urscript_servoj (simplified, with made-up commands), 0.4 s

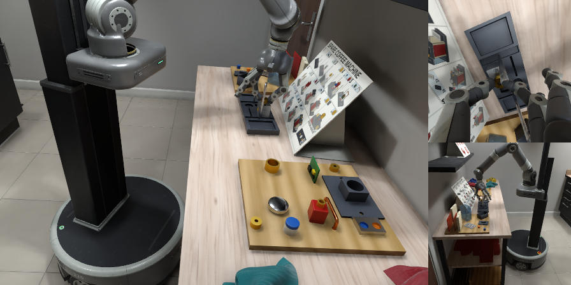R joints -59 40 -43 108 22 58 161, 521 222 889, -4 1 -100, -100 2 5, 17, tips 0 -21 175, 30 96 176, 0 19 177, -30 95 176. Torso joints 747. Base. Camera 642 -781 1329, -24 80 -55, 94 33 8
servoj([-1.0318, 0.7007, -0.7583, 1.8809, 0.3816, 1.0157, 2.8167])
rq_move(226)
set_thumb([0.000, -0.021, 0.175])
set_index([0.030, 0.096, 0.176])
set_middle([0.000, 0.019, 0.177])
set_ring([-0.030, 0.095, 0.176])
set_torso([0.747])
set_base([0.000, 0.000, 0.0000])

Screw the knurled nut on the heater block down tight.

servoj([-1.0717, 0.7277, -0.8163, 1.8730, 0.4118, 1.0545, 2.8462])
rq_move(251)
set_thumb([0.000, 0.013, 0.157])
set_index([0.030, 0.095, 0.176])
set_middle([0.000, -0.030, 0.145])
set_ring([-0.030, 0.094, 0.176])
set_torso([0.745])
set_base([0.000, 0.000, -0.0006])
